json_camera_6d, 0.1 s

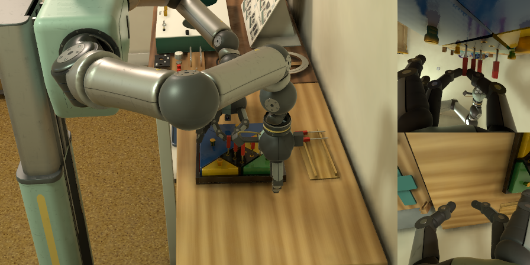R 175 106 1431, 5 78 63, 0 -63 78, 30, tips 0 -25 145, 23 102 130, 0 23 146, -23 103 129. L 79 7 1676, -7 84 -54, 100 4 -6, 5, tips 0 14 144, 23 -78 145, 0 -9 147, -23 -78 145. Camera 1036, -4 -83 -55
{"right": {"position": [0.175, 0.106, 1.431], "rotation": [-0.999, 0.040, 0.027, -0.004, -0.626, 0.780], "gripper": 0.030, "thumb": [0.000, -0.025, 0.145], "index": [0.023, 0.102, 0.130], "middle": [0.000, 0.023, 0.146], "ring": [-0.023, 0.103, 0.129]}, "left": {"position": [0.079, 0.007, 1.676], "rotation": [0.031, 0.541, 0.841, 0.997, 0.044, -0.065], "gripper": 0.005, "thumb": [0.000, 0.014, 0.144], "index": [0.023, -0.078, 0.145], "middle": [0.000, -0.009, 0.147], "ring": [-0.023, -0.078, 0.145]}}

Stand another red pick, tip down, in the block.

{"right": {"position": [0.175, 0.106, 1.431], "rotation": [-0.999, 0.040, 0.027, -0.004, -0.625, 0.780], "gripper": 0.030, "thumb": [0.000, -0.025, 0.145], "index": [0.023, 0.102, 0.129], "middle": [0.000, 0.024, 0.146], "ring": [-0.023, 0.103, 0.129]}, "left": {"position": [0.079, 0.007, 1.677], "rotation": [0.031, 0.540, 0.841, 0.997, 0.044, -0.065], "gripper": 0.000, "thumb": [0.000, 0.009, 0.142], "index": [0.023, -0.079, 0.145], "middle": [0.000, -0.001, 0.144], "ring": [-0.023, -0.078, 0.145]}}
